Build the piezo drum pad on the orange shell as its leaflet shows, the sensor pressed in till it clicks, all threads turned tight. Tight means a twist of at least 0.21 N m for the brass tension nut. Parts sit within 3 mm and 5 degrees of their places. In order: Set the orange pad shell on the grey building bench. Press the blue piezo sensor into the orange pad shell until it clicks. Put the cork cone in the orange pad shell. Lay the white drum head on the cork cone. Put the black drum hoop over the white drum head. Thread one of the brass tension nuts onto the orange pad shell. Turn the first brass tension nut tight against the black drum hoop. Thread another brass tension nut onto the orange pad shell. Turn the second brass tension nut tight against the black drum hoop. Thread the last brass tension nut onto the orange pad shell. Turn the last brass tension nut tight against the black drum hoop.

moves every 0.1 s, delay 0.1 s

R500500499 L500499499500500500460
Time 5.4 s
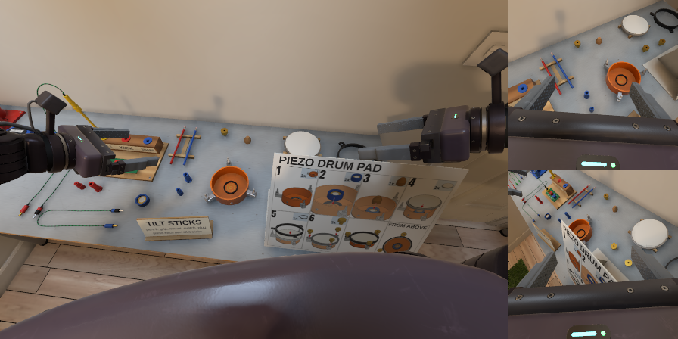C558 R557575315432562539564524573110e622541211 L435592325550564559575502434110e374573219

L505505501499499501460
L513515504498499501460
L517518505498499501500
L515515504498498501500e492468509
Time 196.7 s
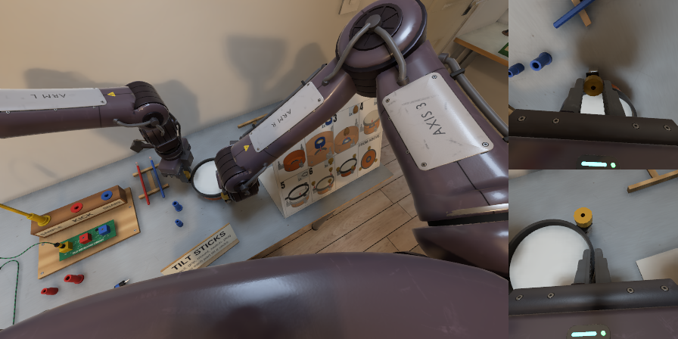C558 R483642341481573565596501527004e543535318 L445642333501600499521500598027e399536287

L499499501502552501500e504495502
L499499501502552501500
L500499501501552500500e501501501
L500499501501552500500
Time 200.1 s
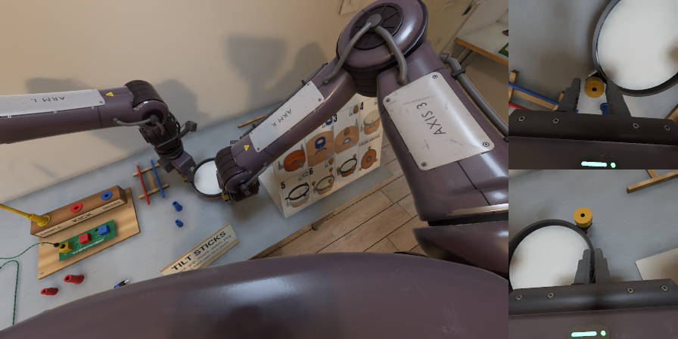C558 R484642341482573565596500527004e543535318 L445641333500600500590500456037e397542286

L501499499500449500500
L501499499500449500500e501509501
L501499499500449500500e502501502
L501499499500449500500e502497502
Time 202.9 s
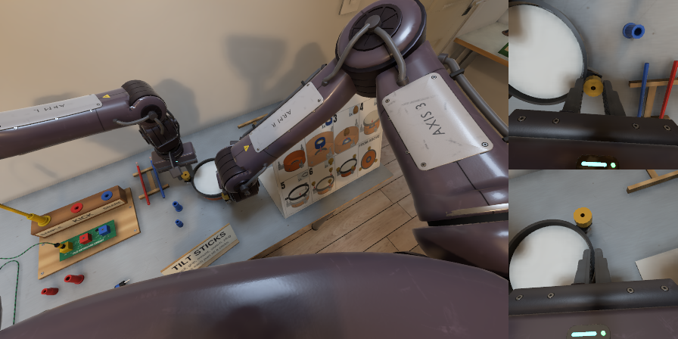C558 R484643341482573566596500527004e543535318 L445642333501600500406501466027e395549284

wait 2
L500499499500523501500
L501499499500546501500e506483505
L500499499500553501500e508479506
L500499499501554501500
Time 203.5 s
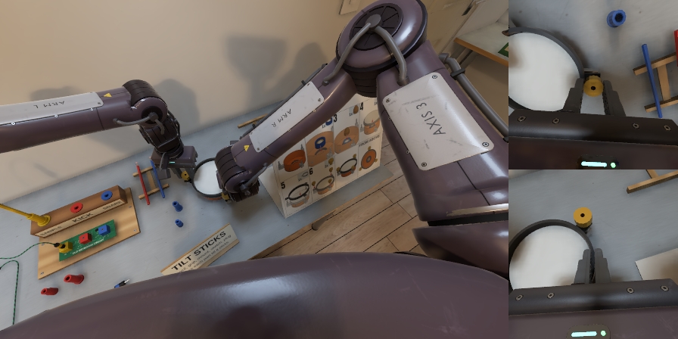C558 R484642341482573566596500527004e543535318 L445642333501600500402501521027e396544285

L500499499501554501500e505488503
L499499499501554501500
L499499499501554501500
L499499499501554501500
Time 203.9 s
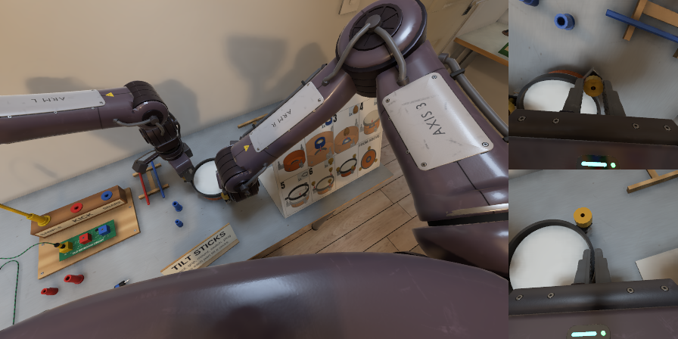C558 R484642341481573565596500527004e543535318 L445642333501600500441501581027e397540286

L499499500501554501500
L499499500501554501500
L499499500502554501500e507489503
L499499500502554501500
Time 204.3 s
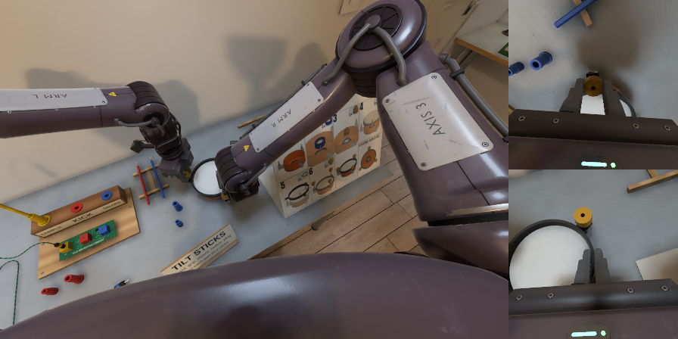C558 R484642341482573565596500527004e543535318 L445642333501600499520501598027e399537287

L499499501501554501500
L499499501501554500500e502498501
L499499500502554500500
L500499500502553500500e499503500
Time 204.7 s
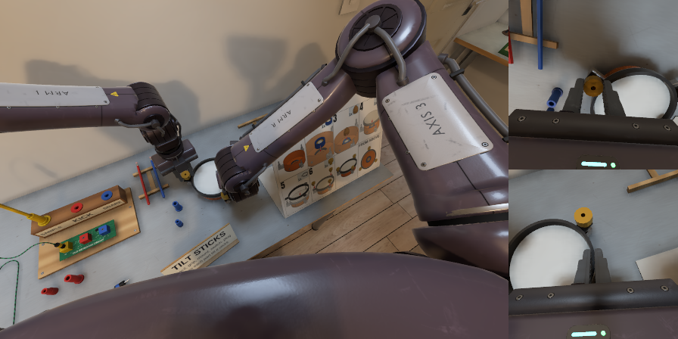C558 R484642341482573565596501527004e543535318 L445642333500600499586500551027e401533287

L500499500501554500500
L500498500501554500500e499503500
L501498500501554500500
L501498500501554500500e501501501
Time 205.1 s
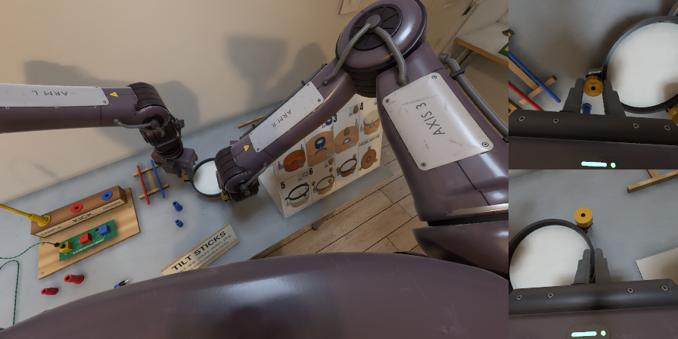C558 R484642341482573565596500527004e543535318 L444642333500600500593500462027e401533287

L501498500501554500500
L501498500501555500500e501502501
L501499499500555500500
L501499499500553500500e502502502
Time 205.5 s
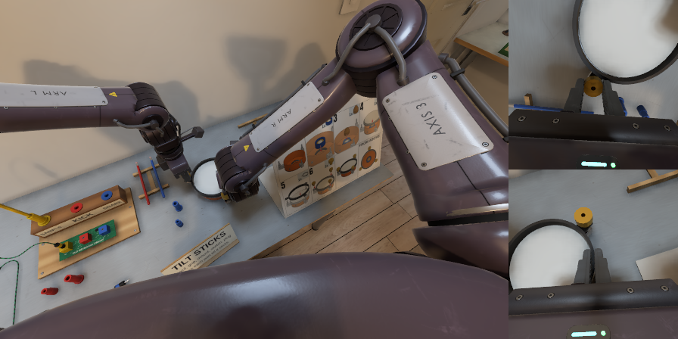C558 R484642341482573565596500527004e543535318 L444642333500600500544500410026e401533287

L501499499501548501500
L501499499501543500500
L501499499500541500500
L501499498500539501500
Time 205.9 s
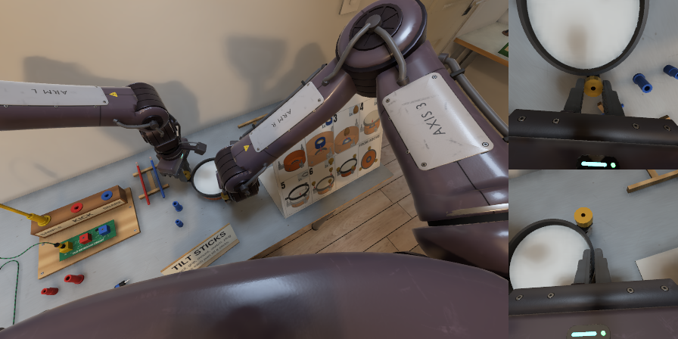C558 R484642341482573565596500527004e543535318 L444642334501600500468500405025e402530287

L501499498501532501500
L501499498500523500500
L501499498500514500500
hold
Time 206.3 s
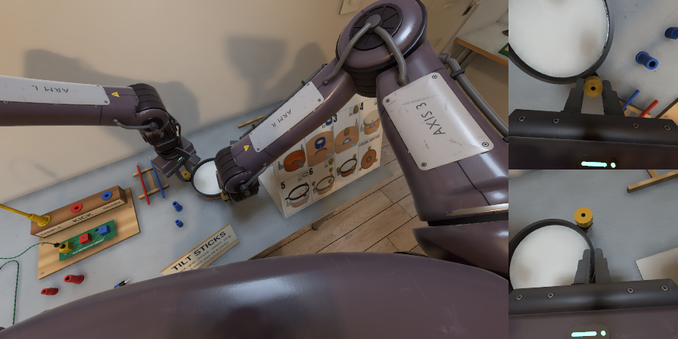C558 R484642340482573565596500527004e543535318 L444642333500600500440500420025e404528288

hold
R501499499501499500516 L501499498500502500515
hold
hold
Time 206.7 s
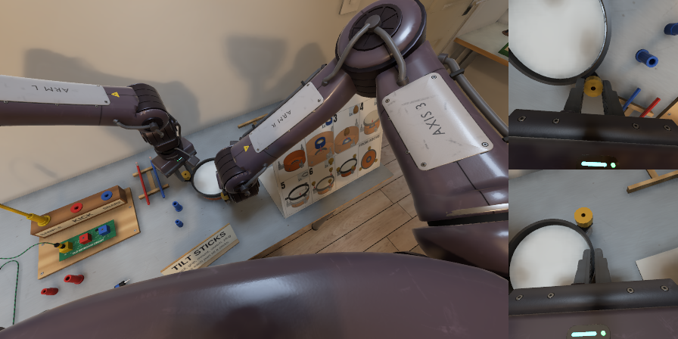C558 R484642340482573566596500527004e543535318 L444642333500600500438501422025e404528288

hold
hold
hold
hold
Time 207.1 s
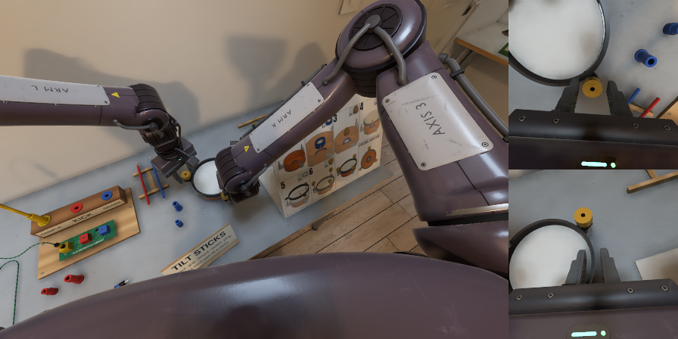C558 R484642341481573566596500527020e543535318 L444642333500600500437500422040e404528288

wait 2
R501495499 L501486499
R501490499 L501472499500499500526
R501486498 L501462497500498499500
R501483498 L500459494499496498500
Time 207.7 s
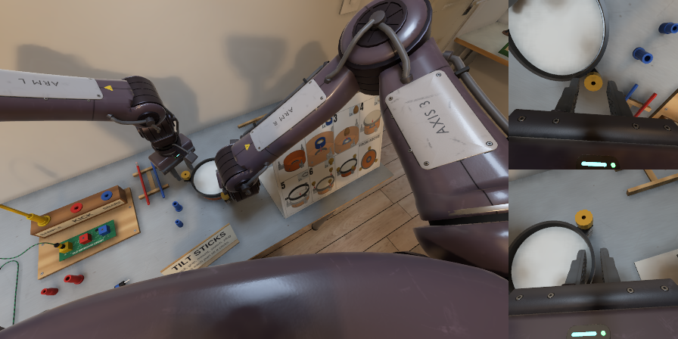C558 R484640340481573566596500527020e544532317 L444634333501600500437501422040e402523284

R501480499 L499471490499491495500
R500477499 L498488486498487492500
R502477496499501499500 L497497485498486491500
R504479492498501499540e506484496 L497498486498485491500
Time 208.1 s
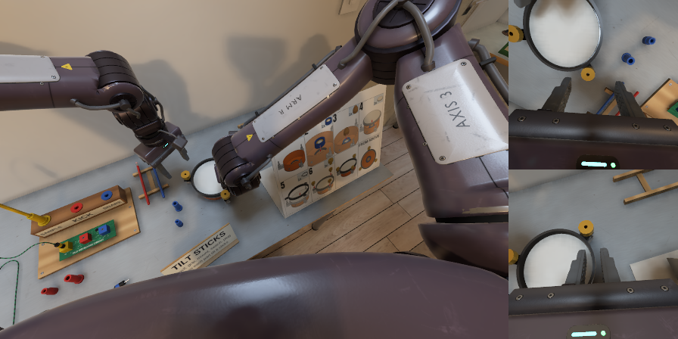C558 R484632341481573566596500527020e546528317 L444624330508600499448504415066e395521278

R508484486497502500540 L498498486498485491500
R511490481495503499540 L498498486498486491500e478517479
R513495478494503499540 L498499485498486491500e477522477
R513498478494503499536 L497499486498486491500e480519476
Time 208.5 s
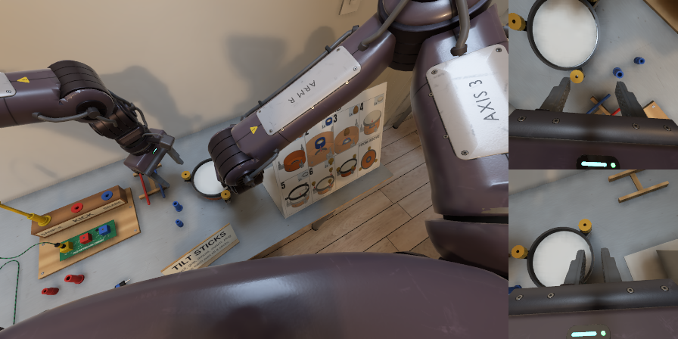C558 R487625334485577561597500524037e550522315 L442623323524597500472508404066e382529265

R513500478494504499500 L497498487499486491500
R513501477494504499500 L498497486499486491500
R513500477494503498500 L498497486498486491500
R513500477494503498500 L498498487498486491500
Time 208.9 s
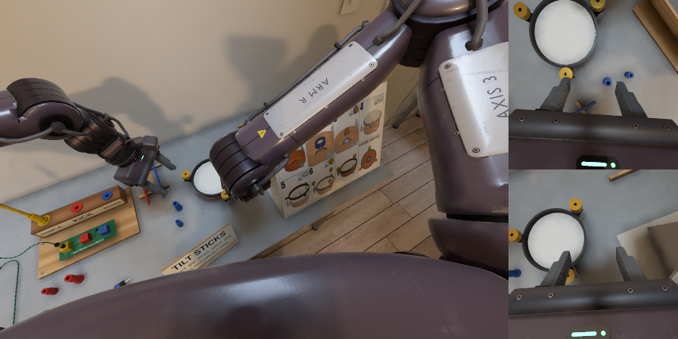C558 R492625325488582556598501519066e551522315 L441623318536593505492508401066e376534255

R512500477495503499500e500497499 L498498487498485491500
R511501479495503499500e497491496 L498497487498485491500e491519469
R510500482495503499500e496487494 L497497487498486492500
R509500485496502499500e499491496 L496498487499487492500
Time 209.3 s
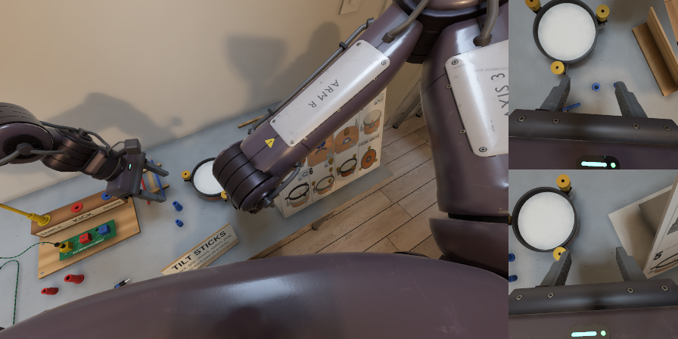C558 R498625315493587548599500514066e550518314 L439622312548587512518504402066e371544237

R507500488497502500500e501497499 L498498490499490493500
R505500492498501500500 L500499493499493495500
L500499497
L501500498500499500500
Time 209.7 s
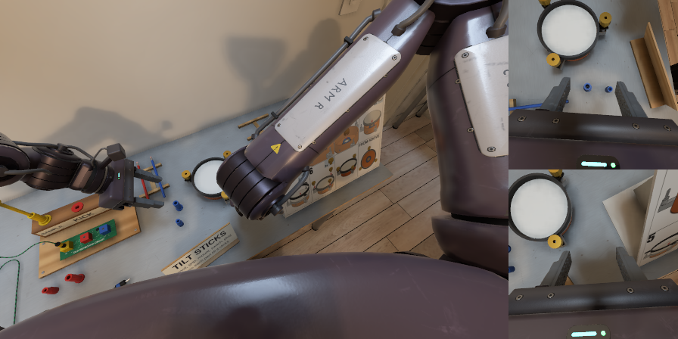C558 R500625311494589545599500512066e550517314 L438621309553583518532500405066e370547230

L501499499
L501499499
R501499498
hold
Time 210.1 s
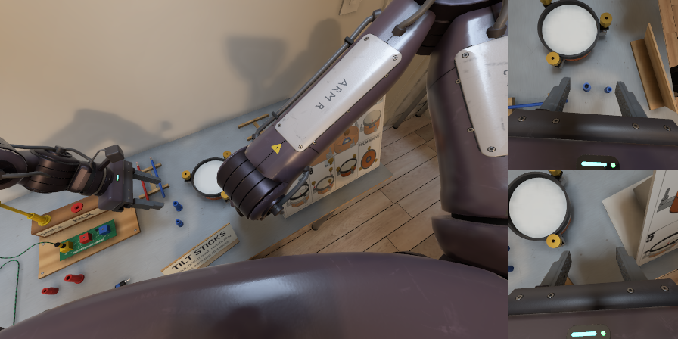C558 R500625311494589545599500512066e550517313 L438621308553583518532500405066e370548229

hold
hold
hold
hold
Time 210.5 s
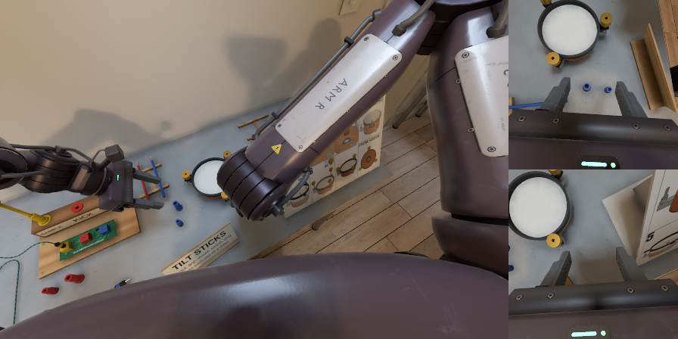C558 R500625311494589545599500512066e550517313 L438621308553583518532500405066e370548229

hold
hold
hold
hold
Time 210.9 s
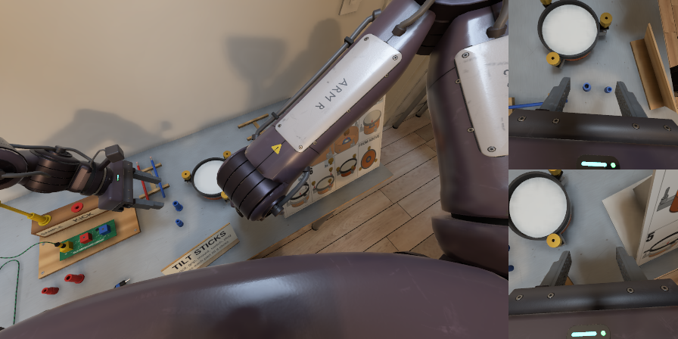C558 R500625311494589545599500512066e550517313 L438621308553583518532500405066e370548229

done
